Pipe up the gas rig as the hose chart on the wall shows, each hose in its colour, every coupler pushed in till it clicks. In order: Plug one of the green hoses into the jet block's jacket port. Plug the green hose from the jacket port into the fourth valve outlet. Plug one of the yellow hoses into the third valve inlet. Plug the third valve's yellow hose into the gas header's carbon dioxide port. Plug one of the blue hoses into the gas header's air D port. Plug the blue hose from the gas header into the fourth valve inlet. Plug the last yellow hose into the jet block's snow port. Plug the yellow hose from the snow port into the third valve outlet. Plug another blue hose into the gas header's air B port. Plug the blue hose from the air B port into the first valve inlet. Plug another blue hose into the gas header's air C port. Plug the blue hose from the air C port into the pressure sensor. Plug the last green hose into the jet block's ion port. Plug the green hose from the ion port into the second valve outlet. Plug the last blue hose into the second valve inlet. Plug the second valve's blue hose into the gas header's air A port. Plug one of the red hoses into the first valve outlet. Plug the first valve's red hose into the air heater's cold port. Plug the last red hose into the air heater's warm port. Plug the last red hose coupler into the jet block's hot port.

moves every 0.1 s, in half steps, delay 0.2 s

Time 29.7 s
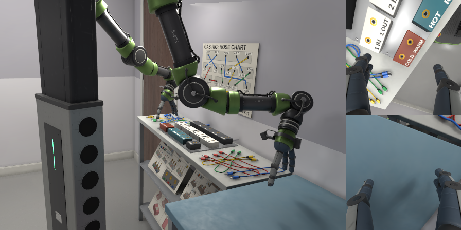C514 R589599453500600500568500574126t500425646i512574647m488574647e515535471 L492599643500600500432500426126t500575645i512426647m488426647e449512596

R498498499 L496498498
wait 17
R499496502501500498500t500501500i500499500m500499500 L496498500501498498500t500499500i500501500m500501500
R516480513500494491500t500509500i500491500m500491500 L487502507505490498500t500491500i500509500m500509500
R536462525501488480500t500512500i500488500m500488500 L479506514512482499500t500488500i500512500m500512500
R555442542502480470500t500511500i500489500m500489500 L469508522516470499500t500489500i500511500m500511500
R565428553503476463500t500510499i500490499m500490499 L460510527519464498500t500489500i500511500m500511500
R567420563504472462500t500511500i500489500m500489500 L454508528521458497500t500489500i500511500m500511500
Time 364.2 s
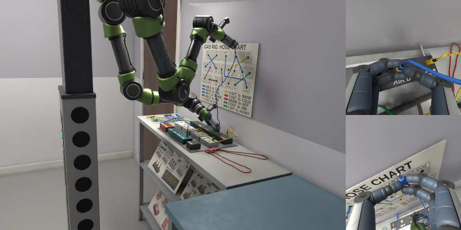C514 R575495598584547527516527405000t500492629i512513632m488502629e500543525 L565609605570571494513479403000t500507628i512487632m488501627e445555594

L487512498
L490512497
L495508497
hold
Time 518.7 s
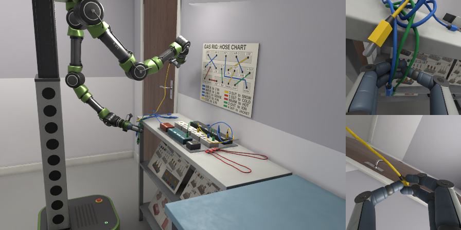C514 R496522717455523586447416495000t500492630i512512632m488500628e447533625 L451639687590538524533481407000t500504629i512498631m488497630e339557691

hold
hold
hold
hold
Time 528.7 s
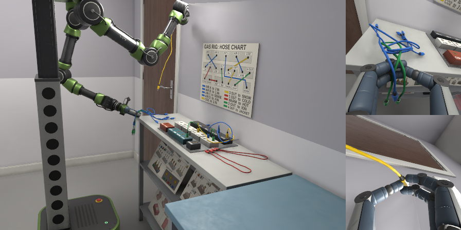C514 R508447719491475596465410473000t500492630i512512632m488500628e462514633 L447612686589540522532481407000t500504629i512498631m488497630e316551692

hold
hold
hold
hold
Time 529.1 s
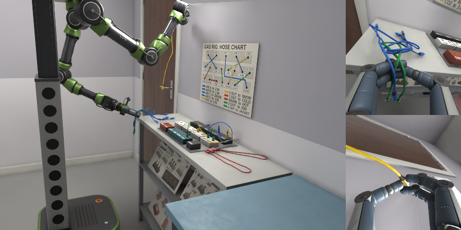C514 R508447719491475596465410473000t500492630i512512632m488500628e462514633 L447612686589540522532481407000t500504629i512498631m488497630e316551692

hold
hold
hold
hold
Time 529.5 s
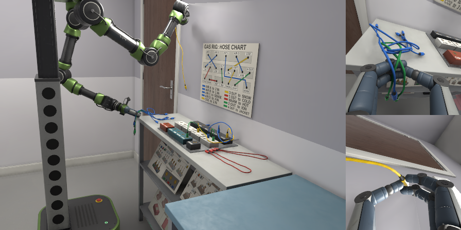C514 R508447719491475596465410473000t500492630i512512632m488500628e462514633 L447612686589540522532481407000t500504629i512498631m488497630e316551692

hold
hold
hold
hold
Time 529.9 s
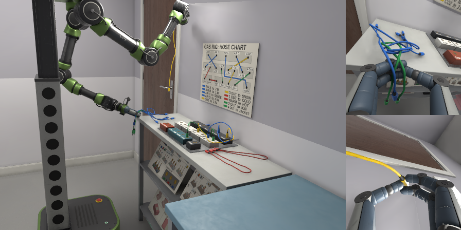C514 R508447719491475596465410473000t500492630i512512632m488500628e462514633 L447612686589540522532481407000t500504629i512498631m488497630e316551692

hold
hold
hold
hold
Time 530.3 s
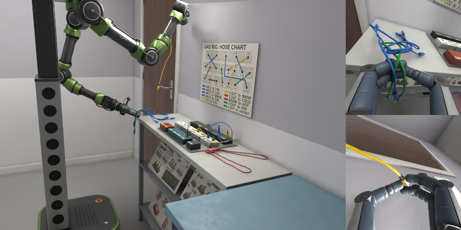C514 R508447719491475596465410473000t500492630i512512632m488500628e462514633 L447612686589540522532481407000t500504629i512498631m488497630e316551692

hold
hold
hold
hold
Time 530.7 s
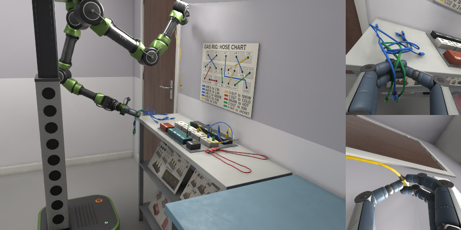C514 R508447719491475596465410473000t500492630i512512632m488500628e462514633 L447612686589540522532481407000t500504629i512498631m488497630e316551692

hold
hold
hold
hold
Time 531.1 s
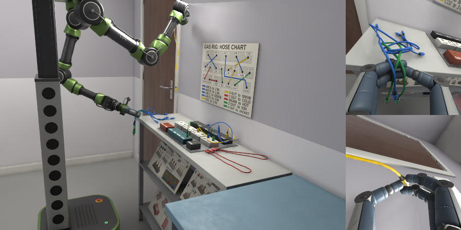C514 R508447719491475596465410473000t500492630i512512632m488500628e462514633 L447612686589540522532481407000t500504629i512498631m488497630e316551692

hold
hold
hold
hold
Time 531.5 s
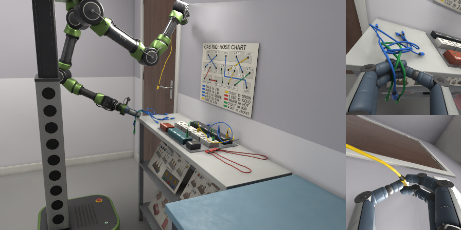C514 R508447719491475596465410473000t500492630i512512632m488500628e462514633 L447612686589540522532481407000t500504629i512498631m488497630e316551692

hold
hold
hold
hold
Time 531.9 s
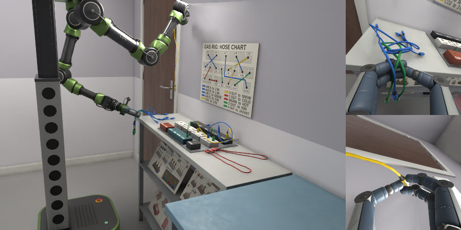C514 R508447719491475596465410473000t500492630i512512632m488500628e462514633 L447612686589540522532481407000t500504629i512498631m488497630e316551692

hold
hold
hold
hold
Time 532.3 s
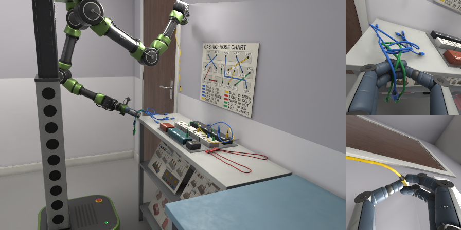C514 R508447719491475596465410473000t500492630i512512632m488500628e462514633 L447612686589540522532481407000t500504629i512498631m488497630e316551692

hold
hold
hold
hold
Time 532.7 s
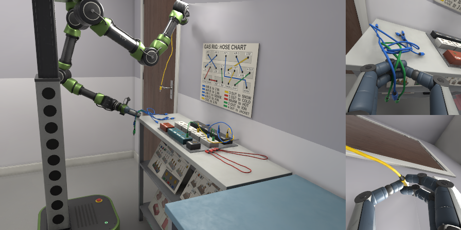C514 R508447719491475596465410473000t500492630i512512632m488500628e462514633 L447612686589540522532481407000t500504629i512498631m488497630e316551692

hold
hold
hold
hold
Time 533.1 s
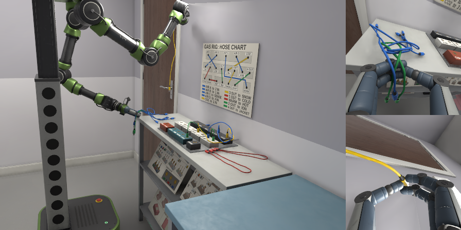C514 R508447719491475596465410473000t500492630i512512632m488500628e462514633 L447612686589540522532481407000t500504629i512498631m488497630e316551692

hold
hold
hold
hold
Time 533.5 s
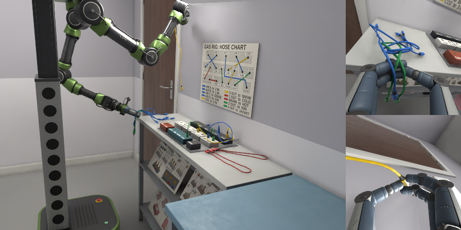C514 R508447719491475596465410473000t500492630i512512632m488500628e462514633 L447612686589540522532481407000t500504629i512498631m488497630e316551692

hold
hold
hold
hold
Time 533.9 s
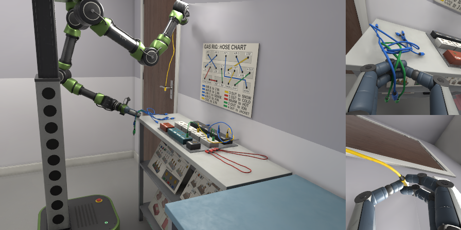C514 R508447719491475596465410473000t500492630i512512632m488500628e462514633 L447612686589540522532481407000t500504629i512498631m488497630e316551692

hold
hold
hold
hold
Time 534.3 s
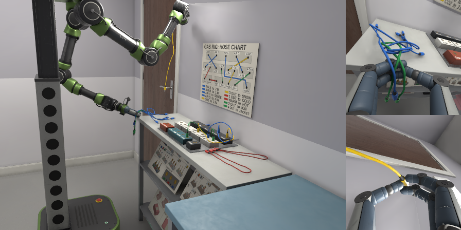C514 R508447719491475596465410473000t500492630i512512632m488500628e462514633 L447612686589540522532481407000t500504629i512498631m488497630e316551692

hold
hold
hold
hold
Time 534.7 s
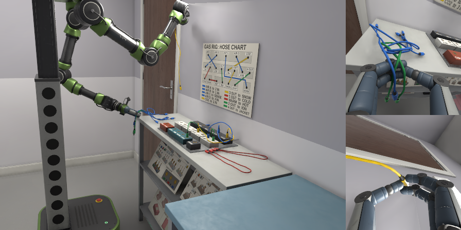C514 R508447719491475596465410473000t500492630i512512632m488500628e462514633 L447612686589540522532481407000t500504629i512498631m488497630e316551692

hold
hold
hold
hold
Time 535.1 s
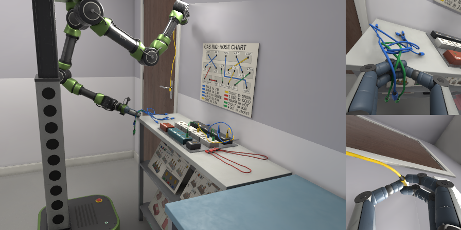C514 R508447719491475596465410473000t500492630i512512632m488500628e462514633 L447612686589540522532481407000t500504629i512498631m488497630e316551692

hold
hold
hold
hold
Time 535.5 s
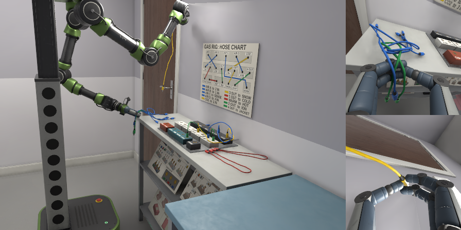C514 R508447719491475596465410473000t500492630i512512632m488500628e462514633 L447612686589540522532481407000t500504629i512498631m488497630e316551692

hold
hold
hold
hold
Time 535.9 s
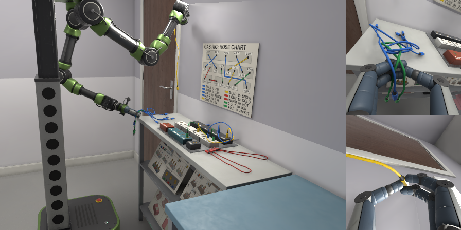C514 R508447719491475596465410473000t500492630i512512632m488500628e462514633 L447612686589540522532481407000t500504629i512498631m488497630e316551692

hold
hold
hold
hold
